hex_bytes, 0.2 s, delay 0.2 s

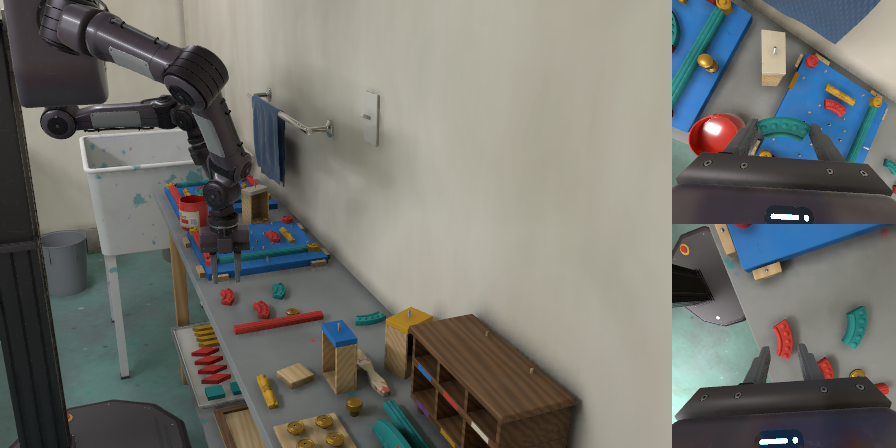R -252 662 1452, 0 100 0, 98 0 18, 39. L -326 558 1887, 36 92 12, 67 -17 -72, 74. Base. Camera 719, 0 34 94, 100 0 0

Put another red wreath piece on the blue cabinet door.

802801808800800800A4E8028047FC8008008006B0800800800
